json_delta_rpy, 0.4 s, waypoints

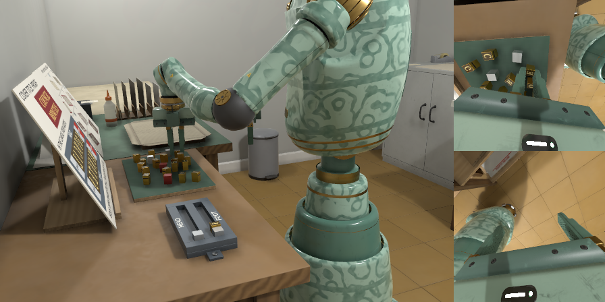R 250 -443 745, 0 1 -100, -1 -100 -1, 110. L 462 67 856, 0 0 -100, -100 -7 0, 16. Base. Camera 270 1151 1181, 5 -95 -29, -100 -3 -5

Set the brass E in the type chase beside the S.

{"right": {"position": {"x": 0.0, "y": -0.1, "z": 0.6}, "rotation": {"roll": -0.5, "pitch": 0.0, "yaw": 0.3}}, "left": {"position": {"x": 0.4, "y": 0.2, "z": 12.1}, "rotation": {"roll": 0.0, "pitch": -0.1, "yaw": 0.0}, "grip": 0.00}, "base": {"forward": -0.2, "left": 0.2, "turn_left": 0.0}}
